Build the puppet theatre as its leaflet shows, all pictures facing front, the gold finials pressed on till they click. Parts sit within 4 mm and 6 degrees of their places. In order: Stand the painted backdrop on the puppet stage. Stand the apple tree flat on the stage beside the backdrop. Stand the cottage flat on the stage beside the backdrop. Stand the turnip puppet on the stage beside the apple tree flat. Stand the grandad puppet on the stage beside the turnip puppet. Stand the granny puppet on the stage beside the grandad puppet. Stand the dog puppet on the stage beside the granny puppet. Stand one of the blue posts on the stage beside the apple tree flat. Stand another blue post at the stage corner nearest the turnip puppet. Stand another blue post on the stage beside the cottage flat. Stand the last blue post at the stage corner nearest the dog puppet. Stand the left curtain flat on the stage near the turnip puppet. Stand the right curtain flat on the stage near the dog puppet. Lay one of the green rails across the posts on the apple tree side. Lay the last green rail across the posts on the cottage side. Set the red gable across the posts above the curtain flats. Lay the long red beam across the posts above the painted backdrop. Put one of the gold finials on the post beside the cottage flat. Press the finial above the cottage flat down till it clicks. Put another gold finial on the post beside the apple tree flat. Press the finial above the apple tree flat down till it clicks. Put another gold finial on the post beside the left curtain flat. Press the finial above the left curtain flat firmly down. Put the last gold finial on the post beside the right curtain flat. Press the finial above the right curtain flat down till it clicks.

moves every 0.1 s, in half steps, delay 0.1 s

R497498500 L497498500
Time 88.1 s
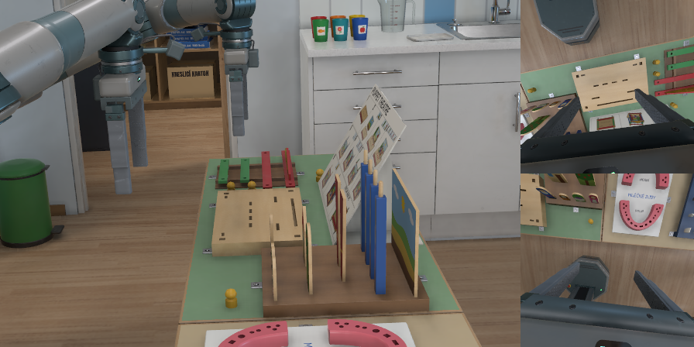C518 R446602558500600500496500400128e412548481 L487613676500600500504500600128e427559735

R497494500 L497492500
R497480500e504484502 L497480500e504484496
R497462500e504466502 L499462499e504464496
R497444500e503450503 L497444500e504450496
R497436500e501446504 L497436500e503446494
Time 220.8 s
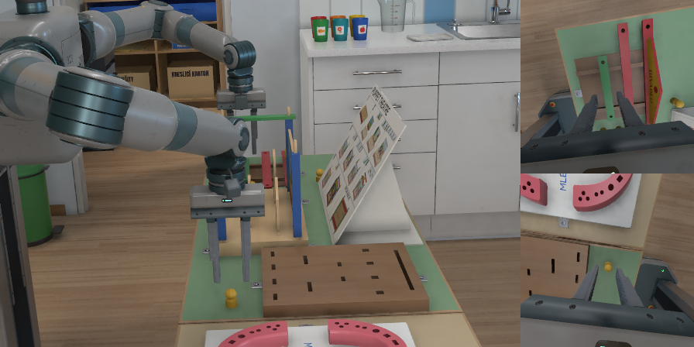C518 R482660581500600500400500499041e441561513 L485657770500600500600500501045e424571827

hold
L499498499
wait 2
L499518501
L499538501
L499556501
L499560501
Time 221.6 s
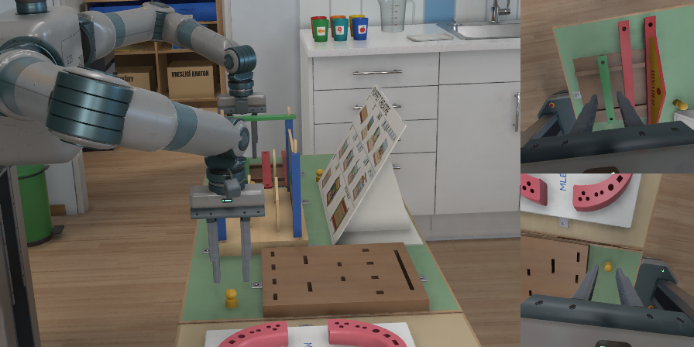C518 R482660581500600500400500499041e441561513 L485662771500600500600500501045e425573826

L497552500
L497538500
L499520499
hold
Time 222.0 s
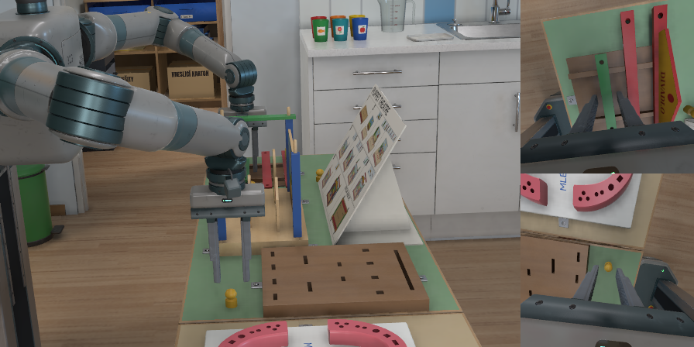C518 R482660581500600500400500499041e441561513 L485670771500600500600500501045e426576826

hold
hold
L499498499500500500460
L500498500500500500460
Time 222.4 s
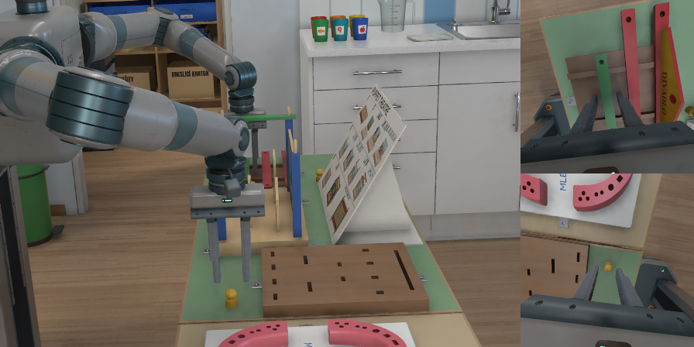C518 R482660581500600500400500499041e441561513 L485671771500600500600500501027e426576826

L500498500500500500473
hold
hold
L497498500
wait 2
L499468499
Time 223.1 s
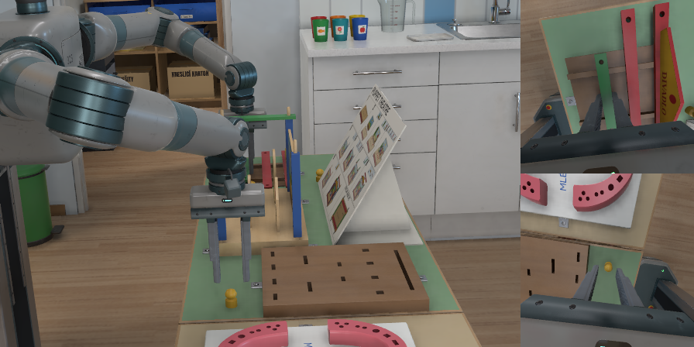C518 R482660581500600500400500499041e441561513 L485671771500600500600500501023e426576826

L499434499
L500400494501498499500
L498384489500496500500
L498376480500494500500
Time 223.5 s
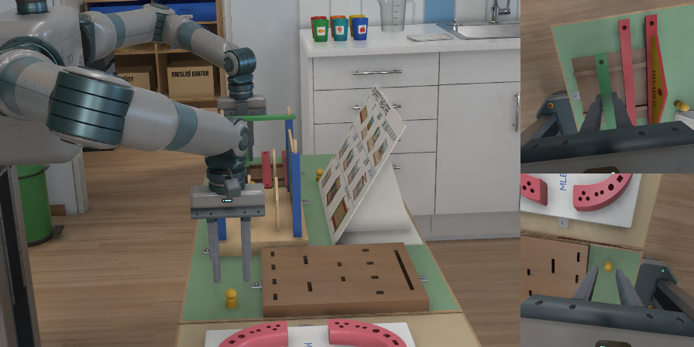C518 R482660581500600500400500499041e441561513 L485656770501600500600499502023e424572827

L500376473500492500500e513458493
L500378462501488501500e526452490
Re504494502 L502382452501482501500
L504388436500478503500e553456475
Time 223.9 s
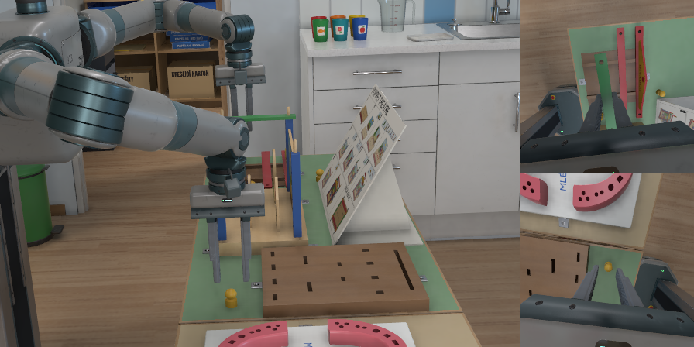C518 R482660581500600500400500499041e441561513 L485637765501600500600499508023e425566826

L504396425499474501500e562456467
R497500500 L503410412499470501500
L505418403500466500500
L505430391500462500500
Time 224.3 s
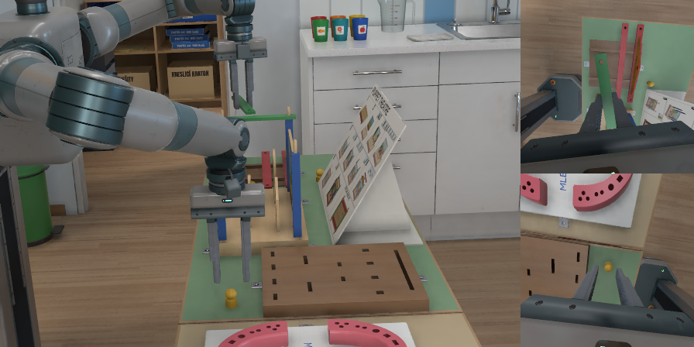C518 R482660581500600500400500499041e441562513 L487619751500600500597500525023e435558821

L507444384500460500500
L507456379500458500500
L509466377499456499500e589452414
L507476376497456500500e584452408
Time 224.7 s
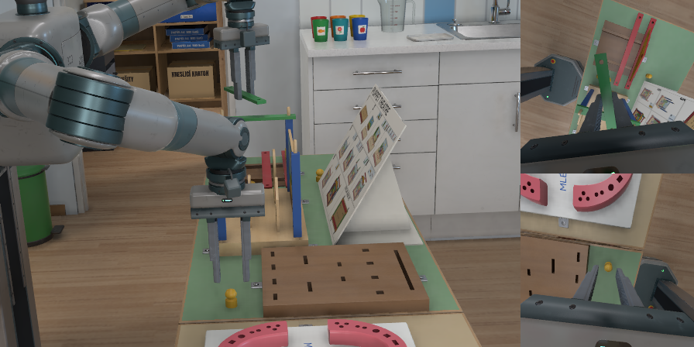C518 R482660581500600500400500499041e441561513 L488608728500600501586499551023e455547805

L507484376497456500500
L507490376497456500500
L507494376499456499500
L507498376499456499500
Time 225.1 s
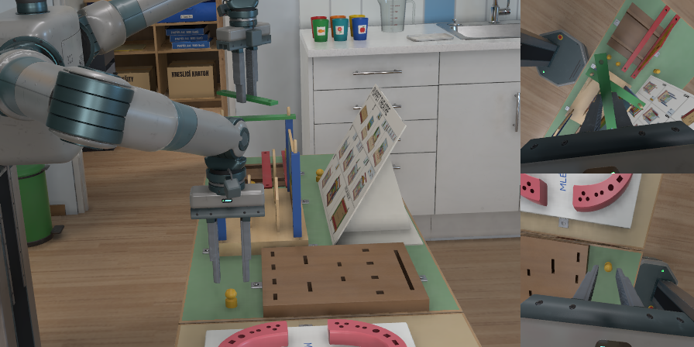C518 R482660581500600500400500499041e441561513 L490606705500600501569499573023e470539787

L507498376499456499500
L507498376499456499500e552474383
L507498376499456499500e545474381
L506498377499456499500e540478381
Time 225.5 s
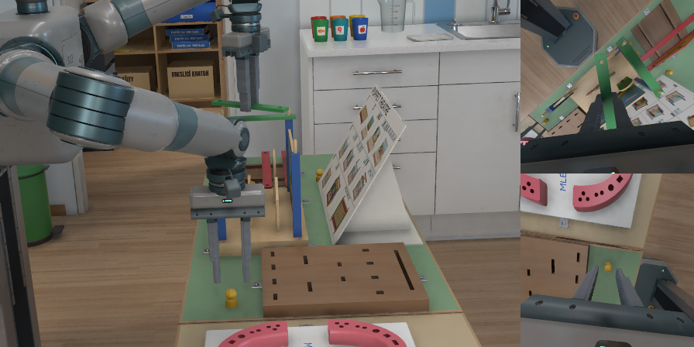C518 R482660581500600500400500499041e441561513 L492606682500600501546499589023e480534765

L507500379497456500500e534484381
L507500379499456499500
L507502379499456499500
L508504380497456497500
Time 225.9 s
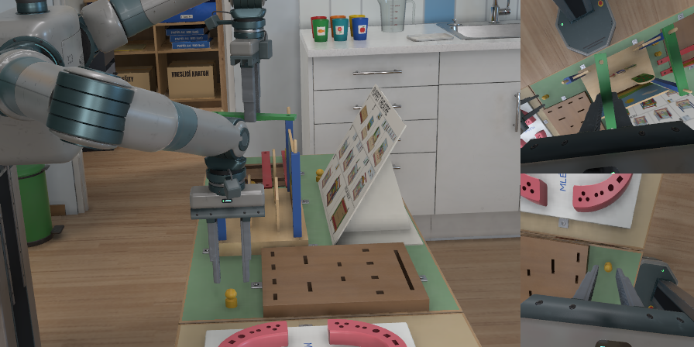C518 R482660581500600500400500499041e441561513 L494607660500600501520499598023e485531743

L507508390497460497500
L504518419499470499500
L502526452497482500500e505510449
L499522482e504510477
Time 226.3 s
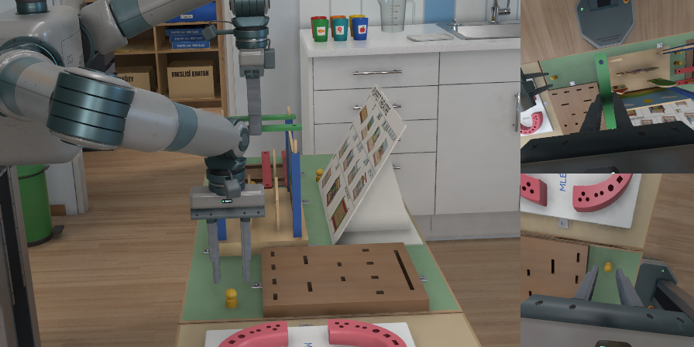C518 R482660581500600501400500499041e441561513 L495610643500600501500499600023e487532727

Le502506493
hold
hold
hold
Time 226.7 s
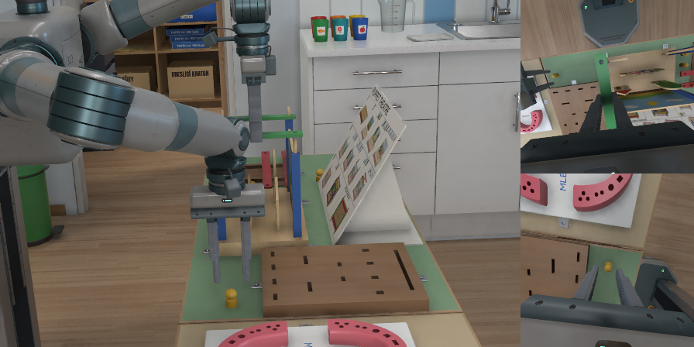C518 R482660581500600501400500499041e441561513 L495611643500600500499500600023e487532727

hold
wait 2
L497498506
hold
hold
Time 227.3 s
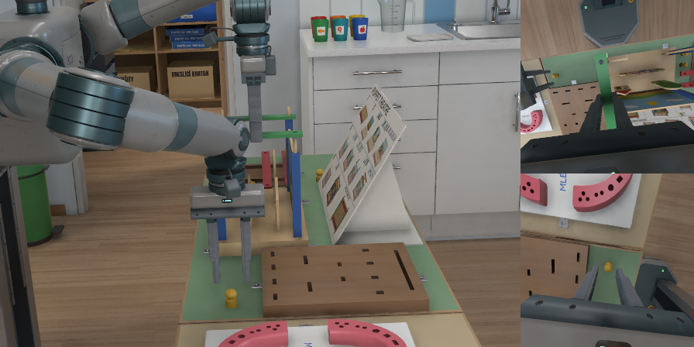C518 R482660581500600501400500499041e441561513 L495611643500600500499500600023e487532727

hold
L497508503
L498518504
L498524504
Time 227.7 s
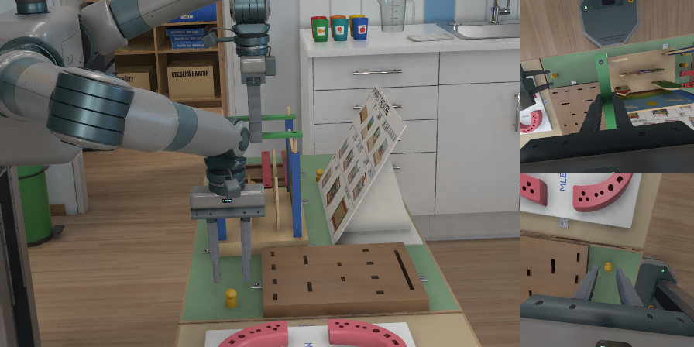C518 R482660581500600501400500499041e441561513 L495613643500600500499500600023e487533727

L498526504
L497526503
L499524501
L499522501
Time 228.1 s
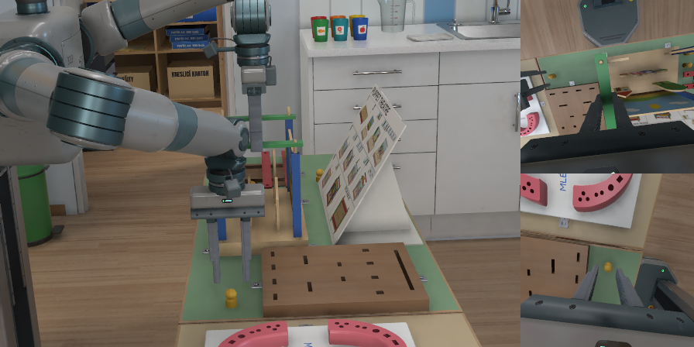C518 R482660581500600501400500499041e441561513 L495618644500600500499500600023e488536727

L499520501
L497514503
hold
hold
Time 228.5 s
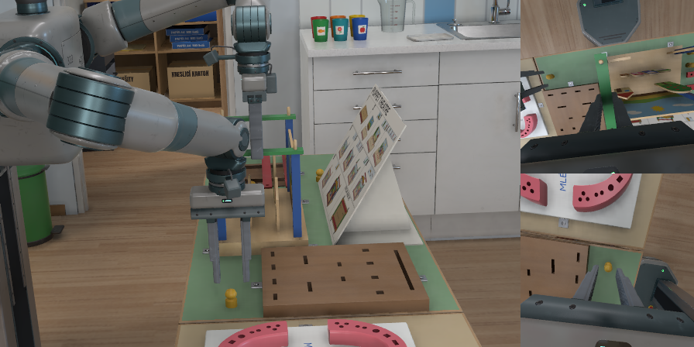C518 R482660581500600501400500499041e441561513 L495621643500600500499500600023e489538727

L497500503501500499519
hold
hold
L499498501
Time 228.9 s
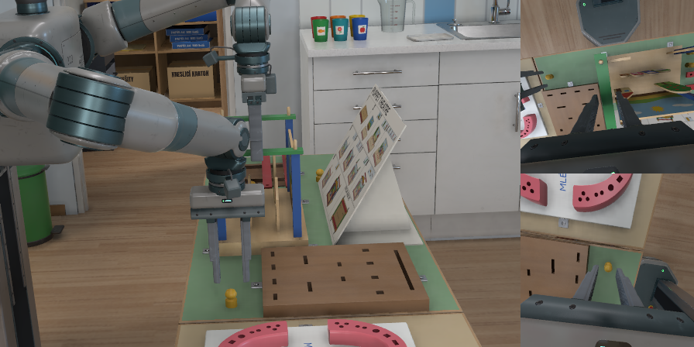C518 R482660581500600501400500499041e441561513 L495621644500600501499499600042e489538727

hold
hold
L498470507500502500500
L499442520500506500500
L507430554500518500500
